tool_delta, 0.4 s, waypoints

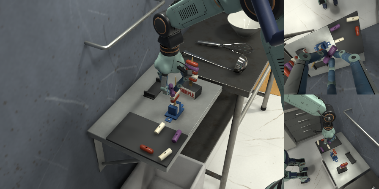R 65 725 872, 1 100 0, -100 1 -8, 16, tips 0 -21 146, 12 7 145, -11 7 145. Base. Camera 1718, -2 65 76, 100 4 0

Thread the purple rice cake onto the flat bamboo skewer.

R439458464501500553485t500504499i502497500m500496499
